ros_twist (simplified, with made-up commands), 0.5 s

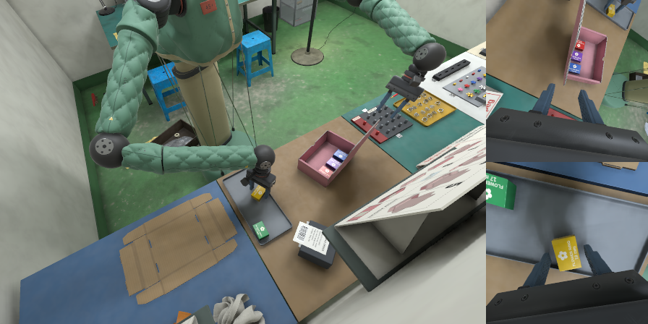R 665 -353 29, 2 -17 -99, -99 -12 1, 64. L 893 150 236, -11 -49 -86, -99 5 10, 46. Base. Camera 990 -685 905, -45 37 -81, 73 68 -9

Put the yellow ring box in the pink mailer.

right_twist: {linear: {x: -0.002, y: 0.000, z: 0.000}, angular: {x: -0.01, y: -0.01, z: 0.00}}
right_gripper: {position: 0.036}
left_twist: {linear: {x: 0.000, y: 0.000, z: 0.000}, angular: {x: 0.00, y: 0.00, z: 0.00}}
left_gripper: {position: 0.046}
cmd_vel: {linear: {x: 0.000, y: 0.000}, angular: {z: 0.000}}
